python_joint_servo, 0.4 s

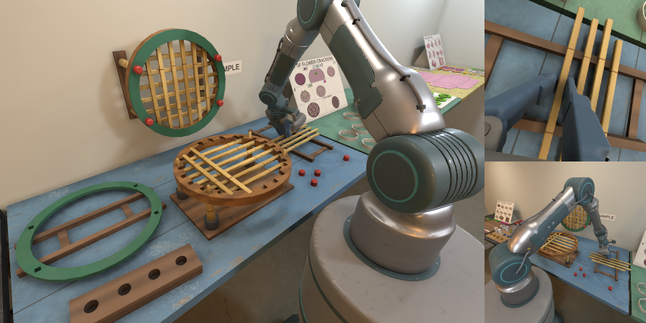R joints 14 50 92 -50 36 -73, 636 -268 25, 8 -49 -87, -98 -18 1, 18. Torso joints 160. Base. Camera -91 427 516, 71 -45 -54, -53 -85 0
arm.servo_j([0.245, 0.881, 1.598, -0.881, 0.630, -1.275])
arm.gripper.move(0.018)
torso.move(0.160)
base.move(0.000, 0.000, 0.000)

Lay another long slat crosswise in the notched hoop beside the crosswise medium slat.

arm.servo_j([0.244, 0.882, 1.599, -0.887, 0.632, -1.268])
arm.gripper.move(0.002)
